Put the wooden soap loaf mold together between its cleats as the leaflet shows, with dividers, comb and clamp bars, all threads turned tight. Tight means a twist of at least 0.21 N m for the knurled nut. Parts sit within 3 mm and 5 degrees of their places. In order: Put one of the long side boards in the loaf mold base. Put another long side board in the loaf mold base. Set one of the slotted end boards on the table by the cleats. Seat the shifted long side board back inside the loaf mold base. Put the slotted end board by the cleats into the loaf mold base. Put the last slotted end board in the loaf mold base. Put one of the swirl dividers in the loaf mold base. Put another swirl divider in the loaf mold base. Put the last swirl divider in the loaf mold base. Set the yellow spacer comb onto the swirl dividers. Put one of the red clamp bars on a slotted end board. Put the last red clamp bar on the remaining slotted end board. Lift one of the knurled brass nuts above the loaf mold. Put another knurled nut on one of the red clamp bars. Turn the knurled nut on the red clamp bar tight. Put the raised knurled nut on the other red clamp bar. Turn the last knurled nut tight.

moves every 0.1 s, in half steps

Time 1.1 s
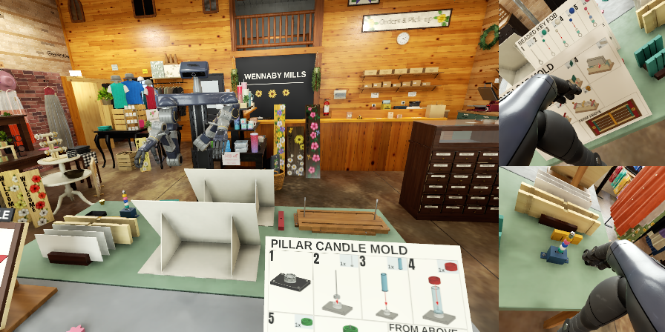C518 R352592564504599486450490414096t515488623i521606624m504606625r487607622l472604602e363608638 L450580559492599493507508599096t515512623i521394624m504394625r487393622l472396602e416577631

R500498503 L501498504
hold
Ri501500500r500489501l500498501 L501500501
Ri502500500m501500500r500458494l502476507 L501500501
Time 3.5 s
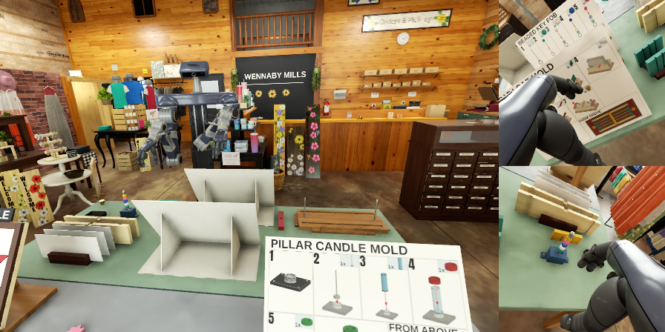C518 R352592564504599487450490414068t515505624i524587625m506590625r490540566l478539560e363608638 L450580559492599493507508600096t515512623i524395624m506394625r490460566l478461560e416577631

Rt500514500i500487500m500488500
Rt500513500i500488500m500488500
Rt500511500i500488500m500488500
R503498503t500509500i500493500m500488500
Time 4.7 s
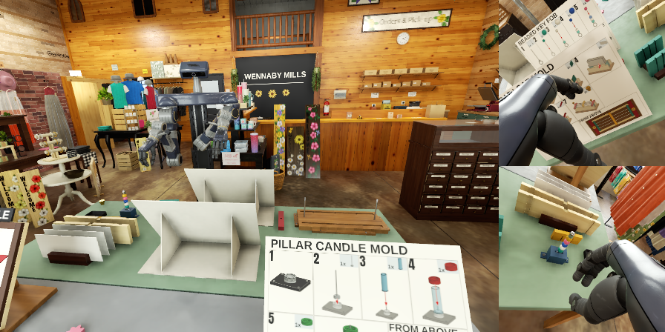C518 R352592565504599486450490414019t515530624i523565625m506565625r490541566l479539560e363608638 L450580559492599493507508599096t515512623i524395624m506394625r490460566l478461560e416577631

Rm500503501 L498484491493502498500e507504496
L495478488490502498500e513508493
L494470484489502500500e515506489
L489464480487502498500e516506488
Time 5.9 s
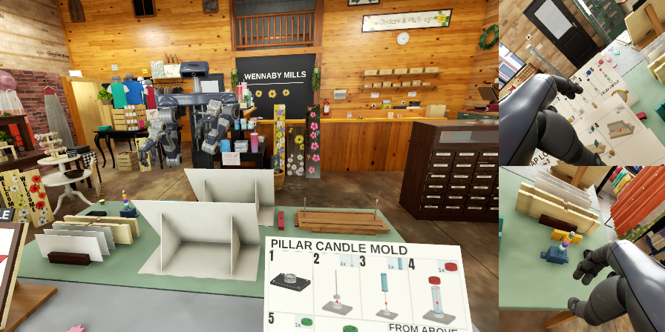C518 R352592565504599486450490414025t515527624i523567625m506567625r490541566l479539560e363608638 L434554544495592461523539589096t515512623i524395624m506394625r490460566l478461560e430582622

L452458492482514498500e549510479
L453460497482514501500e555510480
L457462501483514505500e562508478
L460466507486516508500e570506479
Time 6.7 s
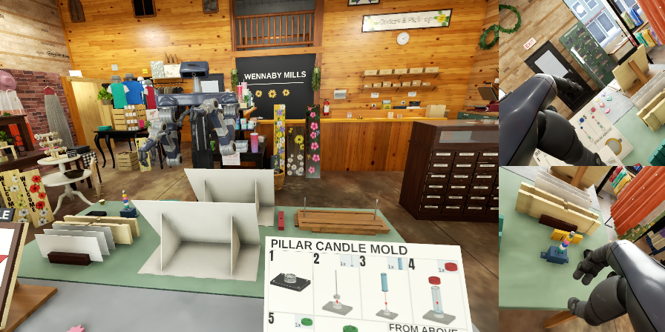C518 R352592565504599487450490414025t515527624i523567625m506567625r490541566l479539560e363608638 L415541546476582448538557573096t515512623i524395624m506394625r490460566l478461560e460584614

L473518539507520513500e588498501
L476532544514520512500e587498509
L480546549519520512500e583498516
L485552552525518512500e578498520
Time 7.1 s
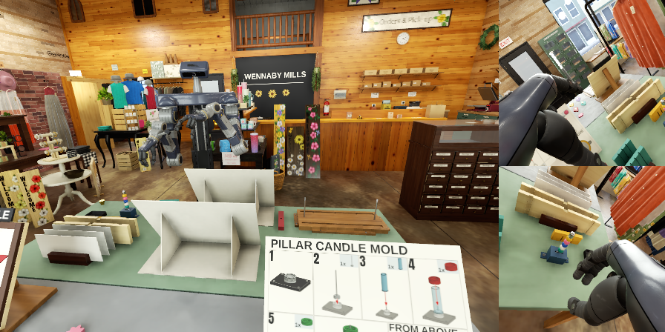C518 R352592565504599486450490414025t515527624i523567625m506567625r490541566l479539560e363608638 L409550556462584462543552573096t515512623i524395624m506394625r490460566l478461560e478584615

L489558553529514511500e574494521
L496560552534508510500e571490524
L506560551537504507500e566488524
L517558545537498504500e563482521
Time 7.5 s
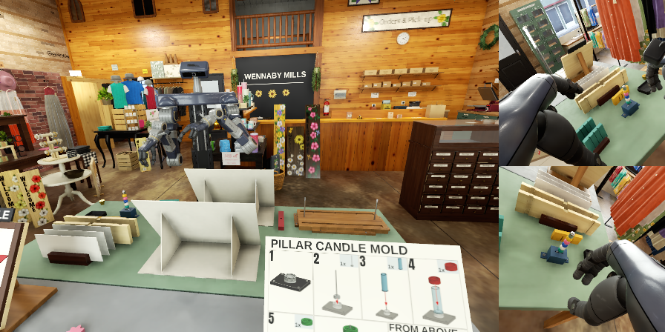C518 R352592565504599486450490414025t515527624i523567625m506567625r490541566l479539560e363608638 L409564568455588486544535582096t515512623i524395624m506394625r490460566l478461560e494582621

L528556537535488500500e560476518
L543552526536480494500e557468515
L550546516532476490500e551462511
L551536508525474488500e544464506
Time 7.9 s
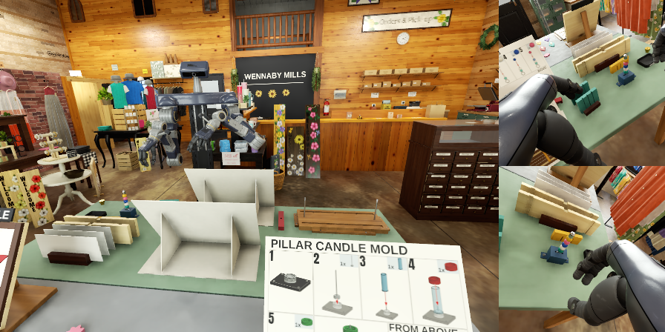C518 R352592565504599486450490414025t515527624i523567625m506567625r490541566l479539560e363607638 L419575573459591502531512594096t515512623i524395624m506394625r490460566l478461560e506576625

L547528503517474489500e535468503
R500498503 L542520502513476491500e527472502
L535514500510482491500e520476501
L525510501506488492500e514482501
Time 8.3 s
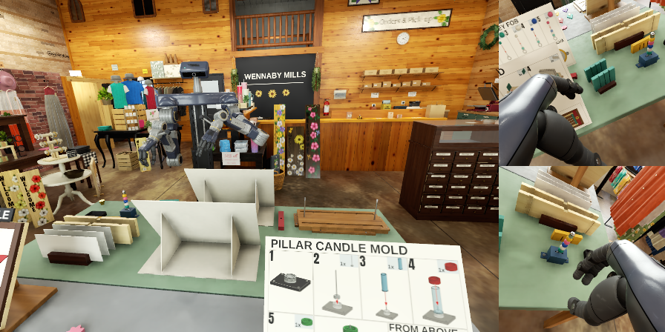C518 R352592565504599486450490414025t515527624i523567625m506567625r490541566l479539560e363608638 L427579573464593504516502599096t515512623i524395624m506394625r490460566l478461560e513570626

L514506501503492494500e507490499
Le504494499
L500498503
L500498503
hold
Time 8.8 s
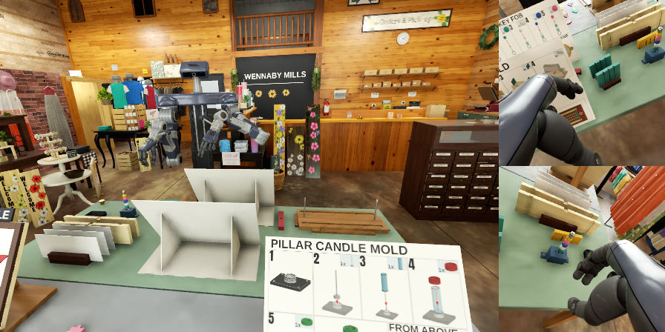C518 R352592565504599486450490414025t515527624i523567625m506567625r490541566l479539560e363608638 L429580573466594505513500599096t515512623i524395624m506394625r490460566l478461560e514569625

hold
hold
hold
L498498504
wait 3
R503500500500498500500
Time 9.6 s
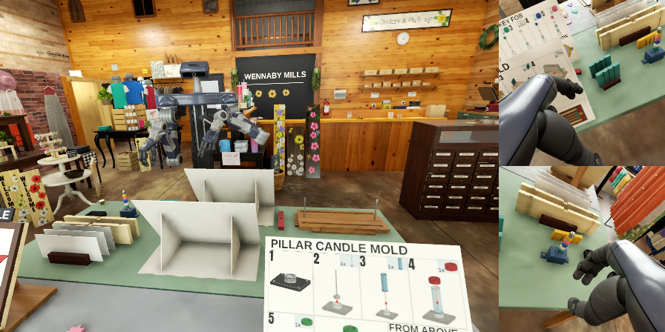C518 R352592565504599486450490414025t515527624i523567625m506567625r490541566l479539560e363608638 L429580573466594505513500599096t515512623i524395624m506394625r490460566l478461560e514569625

R509500495500492500500
R520500484501480501500
R534500474500470503500
R544498468498460504500
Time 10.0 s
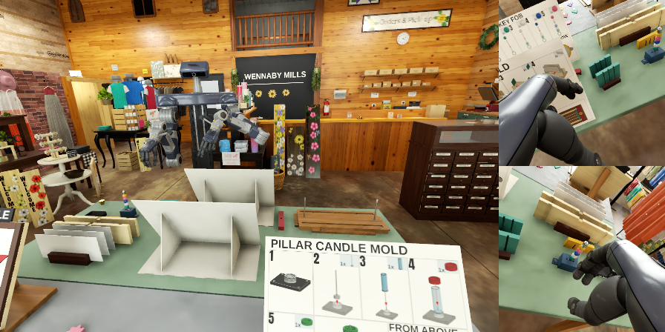C518 R358592560505599488466490406025t515527624i523567625m506567625r490541566l479539560e363608635 L429580573466594505513500599096t515512623i524395624m506394625r490460566l478461560e514569625

R554498461500448506500e486498464
R561496457498438510500e479496457
R564494457495432513500e478494455
R570492460494426514500e472492452
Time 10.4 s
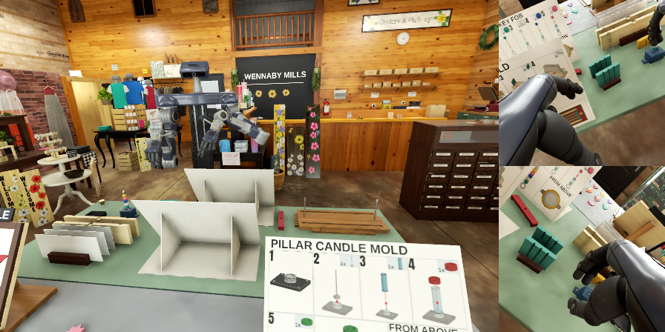C518 R370591552503599488507488401025t515527624i523567625m506567625r490541566l479539560e359607626 L429580573466594505513500599096t515512623i524395624m506394625r490460566l478461560e514569625

R569492463492420515500e465488450
R565494467488416517500e458484452
R559498475488414517500e449482454
R549502482488416517500e442476455
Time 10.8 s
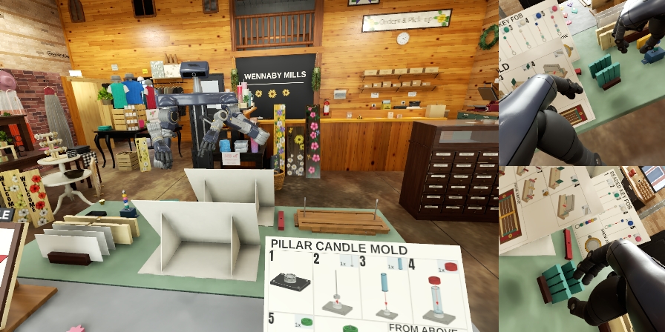C518 R384590544499598482565487426025t515527624i523567625m506567625r490540566l479539560e350603615 L429580573466594505513500599096t515512623i524395624m506394625r490460566l478461560e514569625

R537508490488418517500e438472462
R524514497490420512500e433468469
R511520500491424508500e430464475
R498522504494432505500e427460483
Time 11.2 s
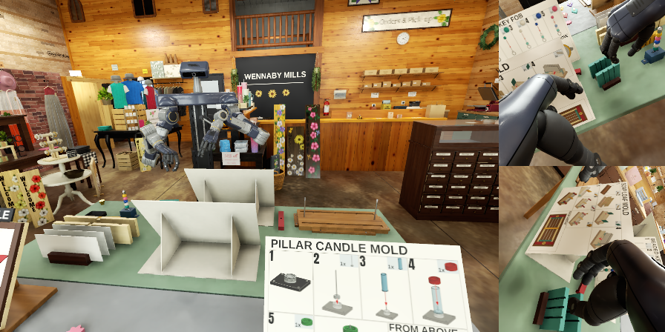C518 R390594542503596473598493483025t515527624i523567625m506567625r490540566l479539560e336596608 L429580573466594505513500599096t515512623i524395624m506394625r490460566l478461560e514569625

R487524509496440501500e428458490
R475524512499448496500e431456496
R468524510500458494500e436456502
R463520510500468492500e443458506
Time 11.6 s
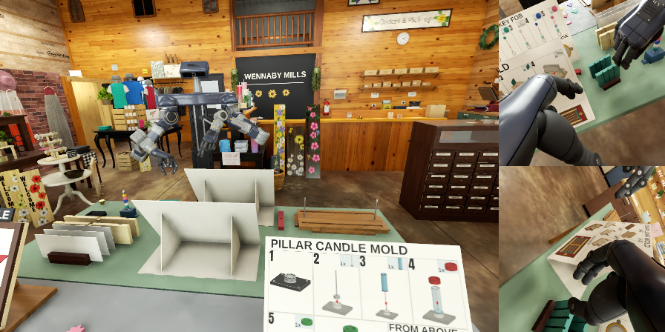C518 R386599543513596475598491517025t515527624i523567625m506567625r490540566l479539560e321587607 L429580573466594505513500599096t515512623i524395624m506394625r490460566l478461560e514569625

R461518508502474490500e449460509
R463516507502480490500e456464508
R467512506500488492500e463468510
R470508506500492492500e471474510
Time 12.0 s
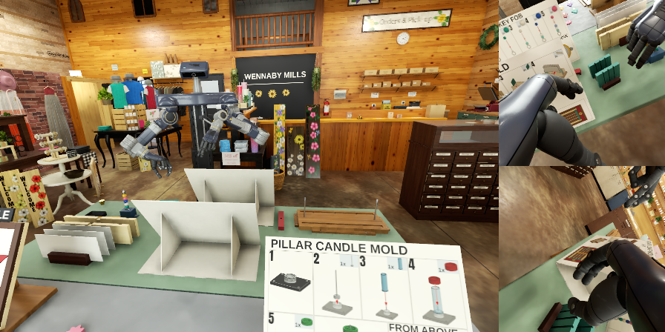C518 R377603545524595479593483532025t515527624i523567625m506567625r490540566l479539560e311579610 L429580573466594505513500599096t515512623i524395624m506394625r490460566l478461560e514569625

R477504505500494494500e480480508
R486502502500498497500e489486502
R494502503e494492500
R500500503500500500500
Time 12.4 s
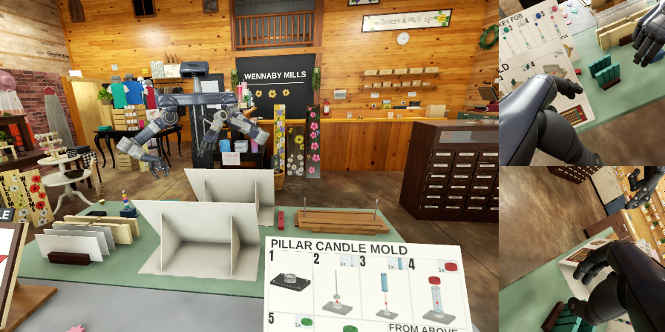C518 R374604545527594479592481534025t515527624i523567625m506567625r490540566l479539560e307576611 L429580573467594505513500599096t515512623i524395624m506394625r490460566l478461560e514569625

hold
R500498503
R500498503
L493500495
L478504485
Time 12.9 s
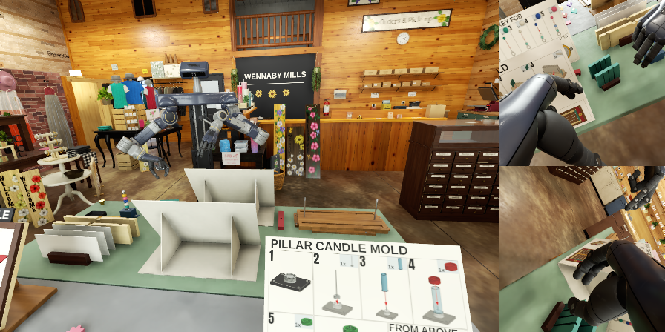C518 R374604545527594479592481534025t515527624i523567625m506567625r490540566l479539560e307576611 L428580572467594505513500599096t515512623i524395624m506394625r490460566l478461560e513569625

L462508470t500492501i500511501m500508500
L444512457t500488501i500515501m500512500
L433516448t500488501i500514500m500512500e448488447
L429516443499498501500t500488500i500511500m500512500e444486448
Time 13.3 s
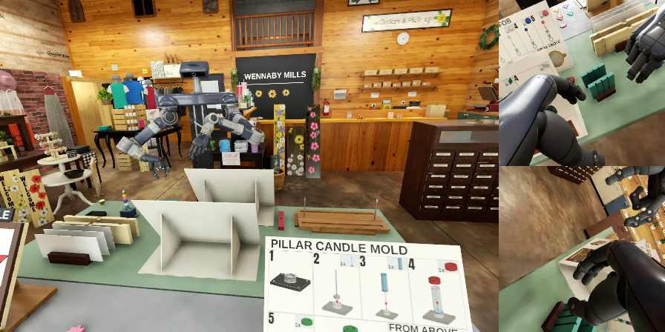C518 R374604545527594479592481534025t515527624i523567625m506567625r490540566l479539560e307576611 L415583562467594505513499599077t515500624i524410625m506406625r490460566l478461560e504567615

L429516443499498501500t500487500i500512500m500512500e440488452
L430516445t500487500i500513500m500512500e439488458
L440512452t500488500i500512500m500512500e445488467
L456508464t500489500i500512500m500512500e457492477
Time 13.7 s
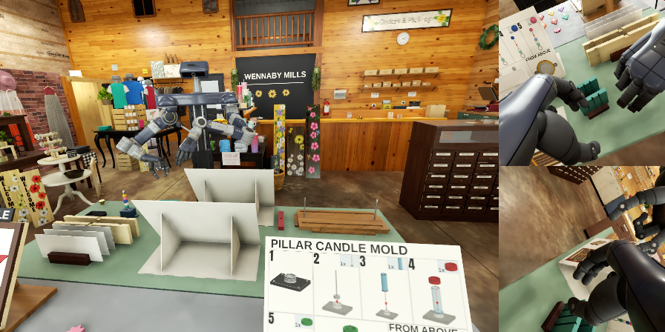C518 R374604545527594479592481534025t515527624i523567625m506567625r490540566l479539560e307576611 L400587550466594505513499599047t515485624i524425625m506421625r490460566l478461560e491564605

L473506479t500490500i500507500m500512500e474496486
L490502493t500491500i500505500m500510500
Lt500496500i500503500m500505500
Lt500497500i500503500m500503500
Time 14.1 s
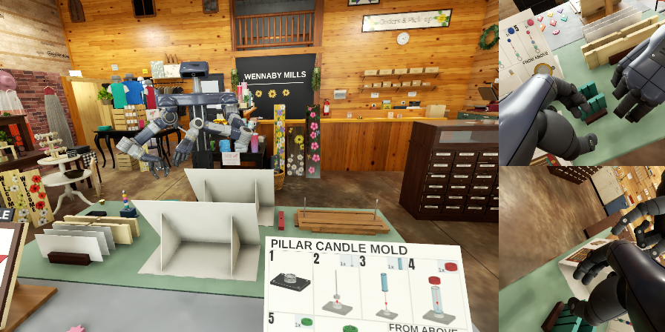C518 R374604545527594479592481534025t515527624i523567625m506567625r490540566l479539560e307576611 L398587547466594504513500599029t515476624i524432625m506432625r490460566l478461560e488563603

Lt500500499i500501500
Lt501491498i499505499m500505498r500499499l501500498
Lt500498500i500501500m500501500r500499500l501500500
Lt500493499i499504499m500503499r500500499l500500499
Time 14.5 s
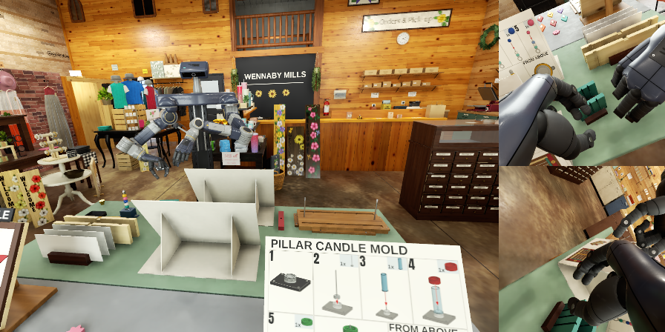C518 R374604545527594479592481534025t515527624i523567625m506567625r490540566l479539560e307576611 L398587547466594504512500599022t516472624i523435625m506435625r490460566l479461559e488563603

Lt499502501i500498500m500498501r500500501l500500501
hold
Lt500503501
L503500503
hold
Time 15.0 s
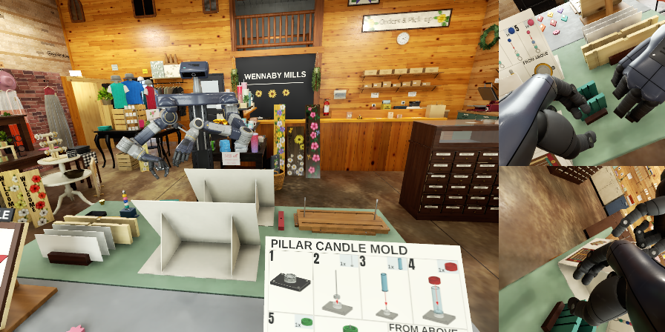C518 R374604545527594479592481534025t515527624i523567625m506567625r490540566l479539560e307576611 L398588547466594504512500599024t515473624i523433625m506433625r490460567l479461560e488563604

B503496500
B509489500
B517482500
L496502496 B523475500
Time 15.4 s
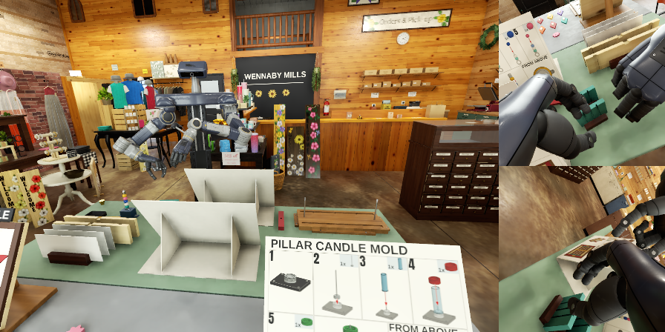C518 R371603539527594479592481534025t515527624i523567625m506567625r490540566l479539560e304576606 L395587542466594504512500599025t515473624i523433625m506433625r490460567l479461560e485563599

B529468499
B534462499
B538458500
B540454500
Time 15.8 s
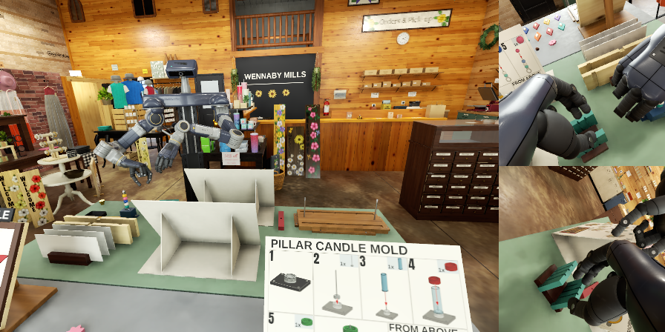C518 R358604518527594479592481534025t515527624i523567625m506567625r490540566l479539560e293576588 L382588521466594504513500599025t515473624i523433625m506433625r490460567l479461560e474563580

B542452499
B544450499
B545450500
B544451500
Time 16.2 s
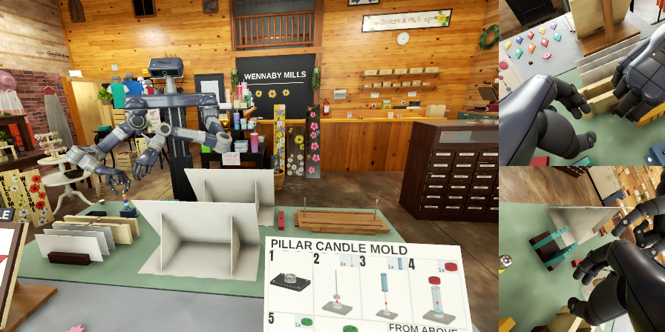C518 R343604493527594479592481533025t515527624i523567625m506567625r490540566l479539560e278576563 L367588496466594504513500599025t515473624i523433625m506433625r490460567l479461560e459563555

B542453499
B539456499
B535460500
B531466500
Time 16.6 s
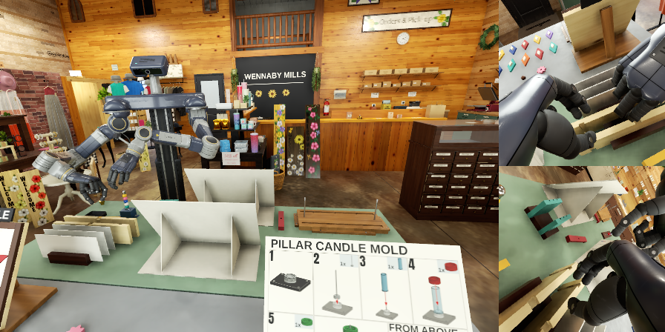C518 R329604472527594479592481533025t515527624i523567625m506567625r490540566l479539560e264576541 L353588474466594505513500599025t515473624i523433625m506433625r490460567l479461560e445563533

B526472500
B519478499
B512485500
B506493500
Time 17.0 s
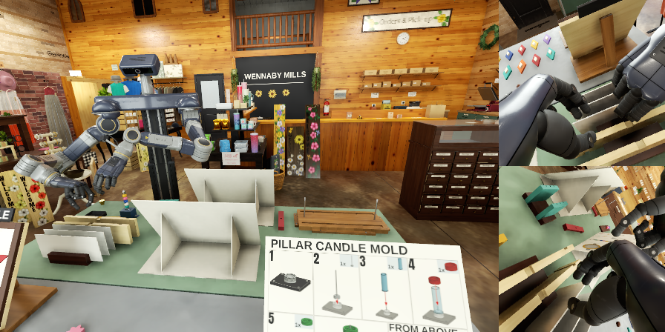C518 R323604462527594479592481533025t515527624i523567625m506567625r490540566l479539560e257576530 L347588465466594505513500599025t515473624i523433625m506433625r490460567l479461560e438563521

hold
hold
hold
hold
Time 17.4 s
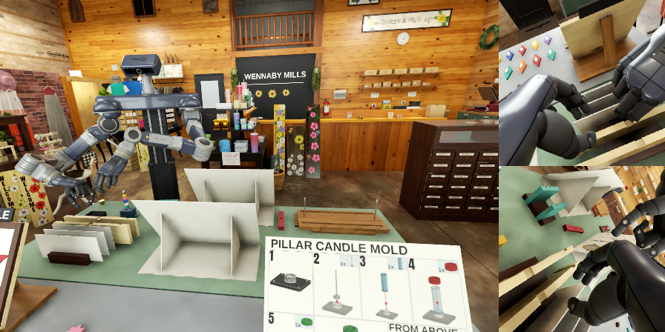C518 R324604463527594479592481533025t515527624i523567625m506567625r490540566l479539560e257576529 L348587466466594504513500599025t515473624i523433625m506433625r490460567l479461560e438563521

hold
hold
hold
hold
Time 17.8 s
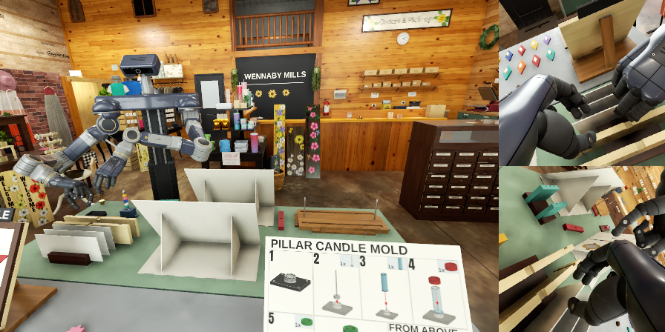C518 R323604462527594479592481533025t515527624i523567625m506567625r490540566l479539560e257576529 L347588465466594505513500599025t515473624i523433625m506433625r490460567l479461560e438563521

hold
hold
Re487480495
Re469452493
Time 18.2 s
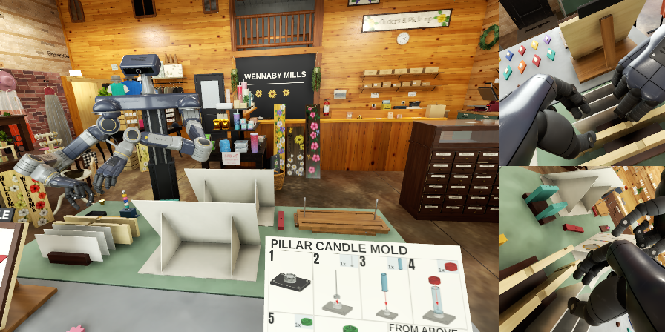C518 R324604462527594479592481533025t515527624i523567625m506567625r490540566l479539560e256575529 L348588465466594505513500599025t515473624i523433625m506433625r490460567l479461560e438563521

Re464436490
Re468434489
Re471430489
Re477428483
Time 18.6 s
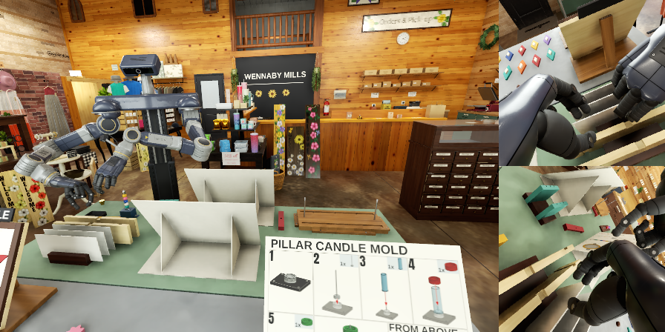C518 R324604463527594479592481533025t515527624i523567625m506567625r490540566l479539560e249560527 L348588465466594504513500599025t515473624i523433625m506433625r490460567l479461560e438563521

Re482428484
Re489430480
Re495452486
hold
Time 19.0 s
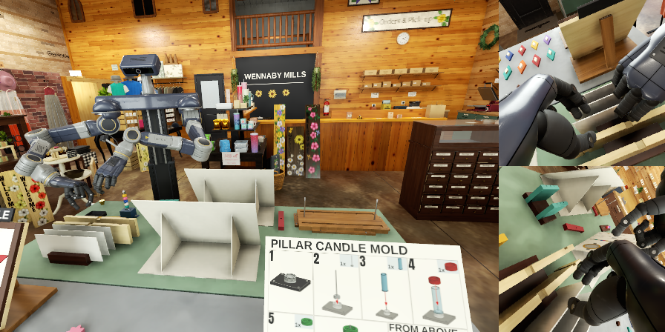C518 R323604462527594479592481533025t515527624i523567625m506567625r490540566l479539560e246546524 L348588465466594505513500599025t515473624i523433625m506433625r490460567l479461560e438563521

hold
hold
R501502501499492501500
R503506503497484503500
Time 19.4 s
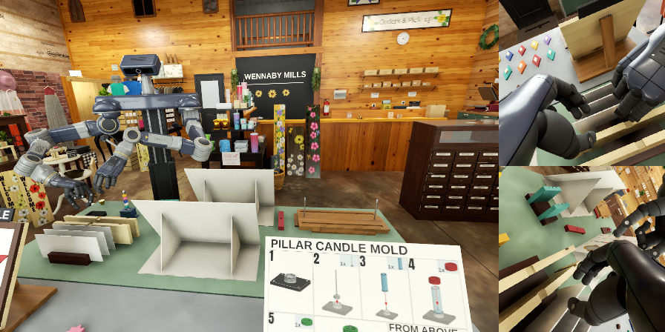C518 R324604462527594480591482537025t515527624i523567625m506567625r490540566l479539560e246546523 L348587465466594504513500599025t515473624i523433625m506433625r490460567l479461560e438563521

R503508503497476503500
R504512502494470503500e518500464
R503514500494466503500
R501514501496464504500
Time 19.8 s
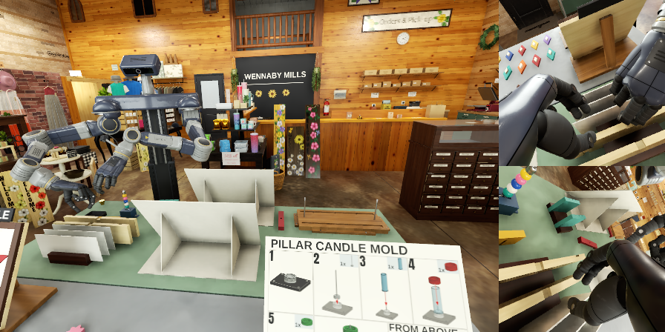C518 R324607462530594483580485558025t515527624i523567625m506567625r490540566l479539560e249546517 L348588465466594505513500599025t515473624i523433625m506433625r490460567l479461560e438563521

R504514502493464504500
R504514502493464504500
R504514502494464503500e528496460
R504514502493464504500
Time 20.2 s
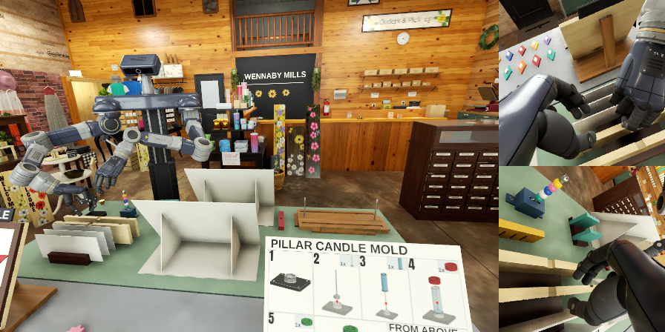C518 R325611462532594487561490578025t515527624i523567625m506567625r490540566l479539560e255547509 L348587465466594504513500599025t515473624i523433625m506433625r490460567l479461560e438563521

R504514502493464504500
R503514503494464503500
R501514501494464503500
R504514502494464503500e533492465
